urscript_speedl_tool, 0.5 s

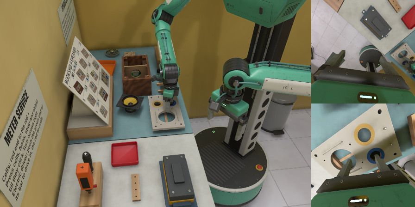R 61 910 1049, -1 100 0, 24 0 97, 72. L 220 630 617, 0 100 0, -60 0 80, 110. Base. Camera 963, -1 65 76, 100 1 0

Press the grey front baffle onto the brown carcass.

speedl(in_tool([0.000, 0.001, 0.043, -0.01, -0.02, 0.00]), a=5) # right
rq_move(201) # right
speedl(in_tool([0.000, 0.000, 0.000, 0.00, 0.00, 0.00]), a=5) # left
rq_move(0) # left
set_base([0.000, 0.000, 0.000])
